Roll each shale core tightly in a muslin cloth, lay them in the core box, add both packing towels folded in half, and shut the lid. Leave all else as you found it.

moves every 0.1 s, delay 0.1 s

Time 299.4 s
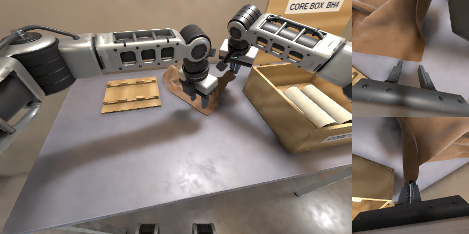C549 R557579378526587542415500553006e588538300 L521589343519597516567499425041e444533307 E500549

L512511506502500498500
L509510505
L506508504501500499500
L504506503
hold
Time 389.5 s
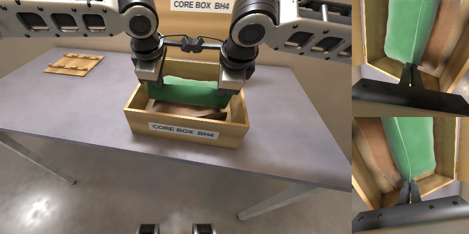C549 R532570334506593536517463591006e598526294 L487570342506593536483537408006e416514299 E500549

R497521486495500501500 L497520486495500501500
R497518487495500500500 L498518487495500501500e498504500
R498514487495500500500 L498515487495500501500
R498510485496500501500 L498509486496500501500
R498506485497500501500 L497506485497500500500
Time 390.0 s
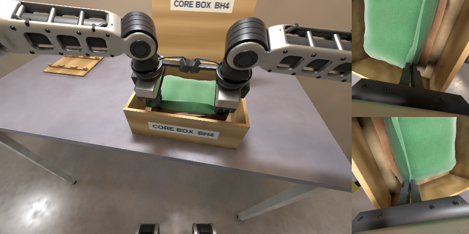C549 R531580326505596528517472594006e598531294 L486580335505596527483528405006e415517300 E500549

R497503487497500501500 L497503486497500500500
R497502488497500500500 L498502488497500501500
R498502490498500500500 L498502491
R499501493498500500500 L499501493499500500500
L499500496499500500500
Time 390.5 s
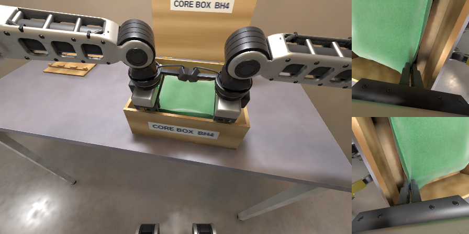C549 R530582319504597523518477596006e598532294 L485582327504597523483523404006e413518299 E500549

hold
hold
hold
hold
R500500500500500500497 L500500500500500500497
R500500500500500500504 L500500500499500500504
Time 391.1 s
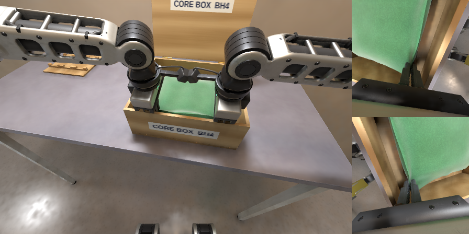C549 R530582319504597522518478596006e598532294 L485582327504597522483523404006e413518299 E500549

hold
R500500500499500501508 L500500501499500500508
R500500501498500501500 L500500501499500500500
R500500501498500500506 L501500501498500500506
R500499501498500500500 L501499501
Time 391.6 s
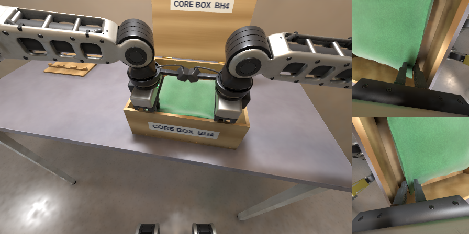C549 R530582319504598520518480596024e598532294 L485582327504598520483520404024e413518299 E500549

L500499501499500500500
R500498501499500500500 L500499501499500501500
R500498501499500500500 L500498502498500501500
R500495502498500501500 L500495502498500500500
R501492502497500501503 L500491501498500500503
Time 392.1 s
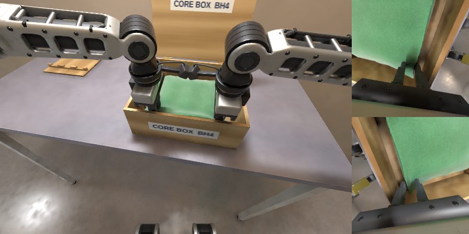C549 R530581319503598517518482597024e598532294 L485581328503598517482517403024e414518300 E500549

R501484501497500500500 L500482502497500501500
R500477501497500500500 L501475502497500501500
R500472502497500501500e497483501 L501472502497500500500
R500472503498500501506 L500473501497500500503
R500473504501500501500 L497477501498500501500
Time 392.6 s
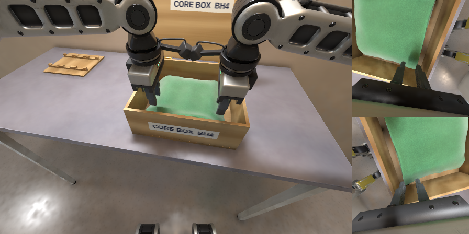C549 R530569321502599512518488598033e597526294 L485569329502599512482512402030e415513299 E500549

R499476506505499501505 L493483500
R497478509508499502500 L485485501499500500500e488492492
R495479511509499502506 L476486501499500500505e482493489
R494478514510499502500 L468487502e474497485
R492478516510499502506 L462489501e470500482
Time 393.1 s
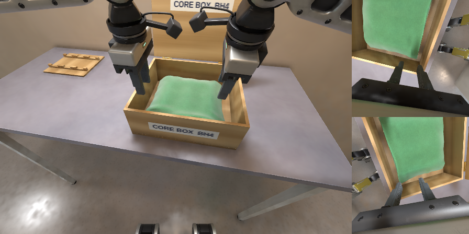C549 R528557326498597525517475595044e597520294 L475560329502599510482510402035e408509294 E500549

R491479517509499502500 L455490501e467502478
R491481517509499502504 L450491501500500500504e466504475
R491483517509499501500 L451494501
R491485516508499501500 L456495501
R493488512506500501500 L465497501
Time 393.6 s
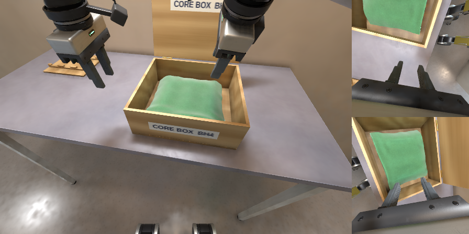C549 R523547335495591541516461591054e593516296 L450556330502599510482511402039e391512282 E500549

R496492509504500501500 L475499500
R498496504 L487500500
R499499501500500501503
R500500500500500500500
L500500500
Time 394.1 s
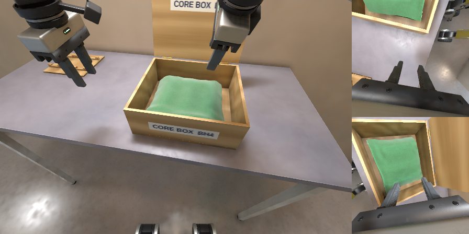C549 R522544337494590544516458589057e592515296 L443556330502599510482510402039e388513278 E500549

hold
hold
hold
R500496500e501495500 L500496500e500494499
R500489500e501488500 L500488500e500486499
R500481500e501481500 L500481500e500480500
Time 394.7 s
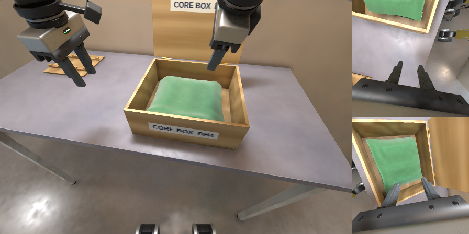C549 R522544337494590544516458589057e592516296 L443556330502599510482510402039e388514278 E500549

R500476500e500477500 L500476500e500477500
R500471500e499475500 L500472500e501475500
R500475500e500477500 L500474500e501477500
R500479500e500479500 L500478500e500479500
R500480500e501479500 L500480500e500480500
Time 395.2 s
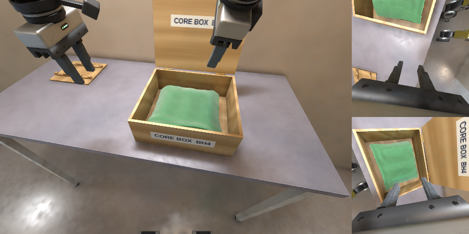C549 R522543337494590544516458589057e592515296 L443554330502599510482510402039e388512278 E500549

R500479500e501479500 L500480500e500480500
R500480500e501479500 L500480500e500479500
R500484500e501481500 L500484500e499480500
R500491500e502487500 L500491500e499486500
R500497500
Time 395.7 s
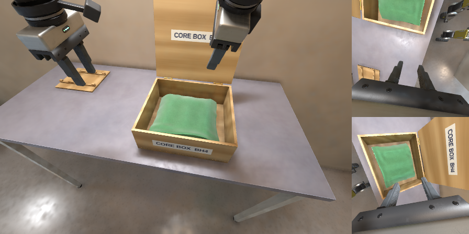C549 R522545337494590544516458589057e592516296 L443556330502599510482510402039e388513278 E500549

hold
hold
hold
hold
R499494506501500501500
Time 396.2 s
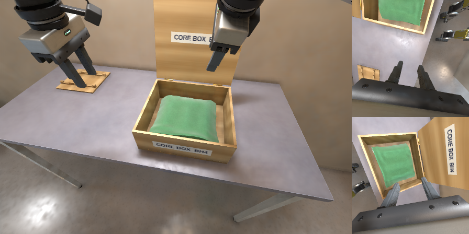C549 R522545337494590544516458589057e592516296 L443556330502599510482510402039e388513278 E500549

R499488513502500501500
R498481520504499500500
R497476526505499500500
R497471532506499501500
R498470536506499501500
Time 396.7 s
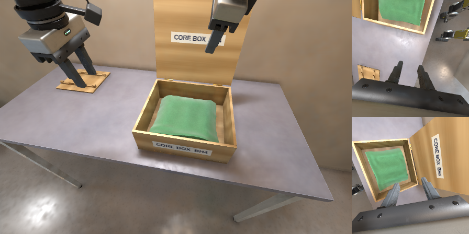C549 R521536347493587549516453587057e589513297 L443556330502599510482510402039e388513278 E500549

R498472536507499500500
R497474535507499501503
R497477535508499501500
R498481535508499501500
R499486534507499501500
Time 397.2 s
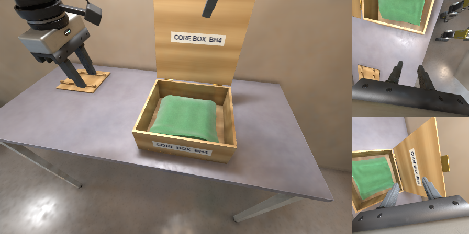C549 R519521368490579560515442580060e580508300 L443556330502599510482510402039e388513278 E500549

R499490533507499501500e489497502
R500495532507499500500
R500497531506499500500
R500500530505498501500
R500501529505499501500
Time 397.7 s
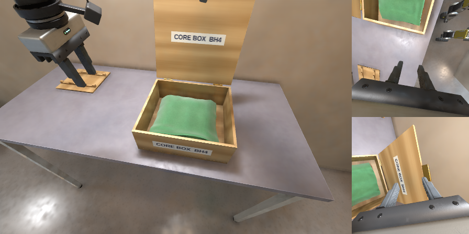C549 R519518385488573568513434574060e573508302 L443556330502599510482510402039e388513278 E500549

R500501526505499500500
R500501521504499500500
R501502516
R500502511502500500500
R500501506
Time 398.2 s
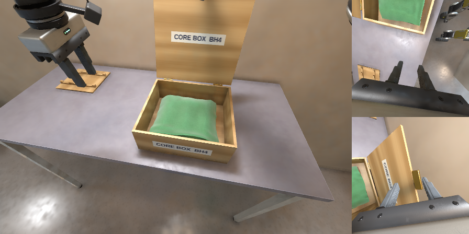C549 R519519396487569571513430570060e567509304 L443556330502599510482510402039e388513278 E500549

hold
hold
hold
R501502503
R501505506
R501508509
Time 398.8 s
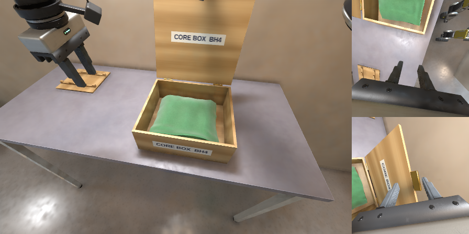C549 R520519397487568572513429569060e566510304 L443556330502599510482510402039e388513278 E500549

R502509511
R503510512
R502510510
R501508507
R500506503
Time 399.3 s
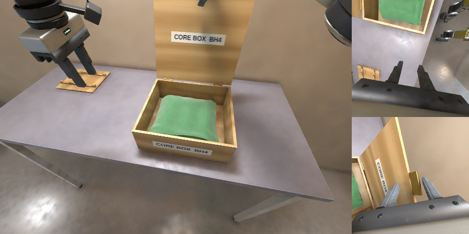C549 R521524403487568572513429570060e562512305 L443556330502599510482510402039e388513278 E500549

R500504499
R500503495500500500497
R499501491
R498501489499500500496
R498500487
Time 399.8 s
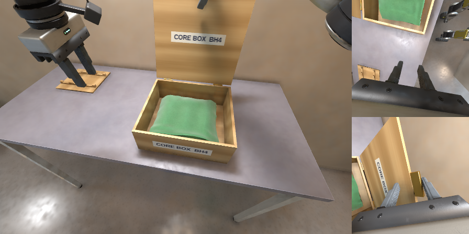C549 R520525401487568572513429569058e565513305 L443556330502599510482510402039e388513278 E500549

R497500485499500501496e514497497
R497500484
R497500483499500500496
R497499483
R497499483499500500496
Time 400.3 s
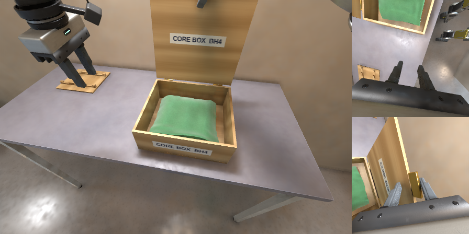C549 R519524393487568572513429569049e572512304 L443556330502599510482510402039e388513278 E500549

R497497483
R497495483500500500497
R497493482
R496494482
R496496481
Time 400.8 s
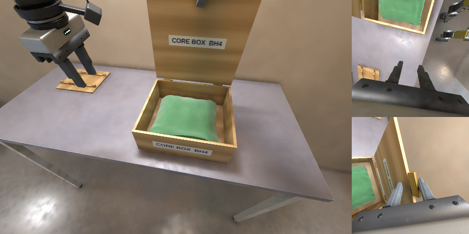C549 R517522383487568572513429569042e578511302 L443556330502599510482510402039e388513278 E500549

R496498480500500500496
R496500478
R496503478e510497495
R496504477
R496505477
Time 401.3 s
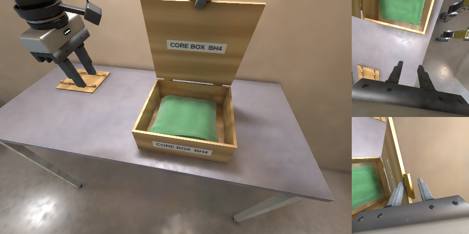C549 R515522372487568572513429569038e581510300 L443556330502599510482510402039e388513278 E500549

R495506477
R496507478499500500497
R496508479
R496508479
R496508481
